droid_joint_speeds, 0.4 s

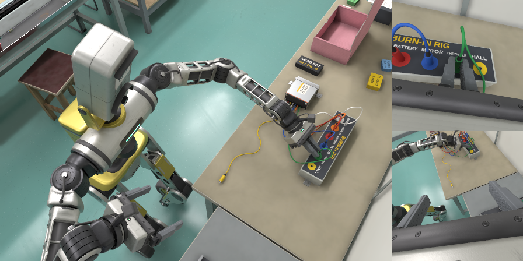R joints 83 60 -28 109 -57 89 -9, 361 -185 414, 25 78 -57, 95 -30 1, 110. L joints 45 54 -46 84 -127 36 15, 637 342 66, 82 -16 -54, -19 -98 -1, 11. Torso joints 394. Base. Camera 612 -349 1163, -32 44 -84, 86 50 -7

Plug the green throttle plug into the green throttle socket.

[0.00, 0.02, 0.02, 0.02, 0.02, 0.00, 0.00, 0.00, 0.07, 0.05, 0.03, 0.09, 0.03, 0.12, 0.03, 1.00, 0.000, 0.000, 0.000, 0.000]
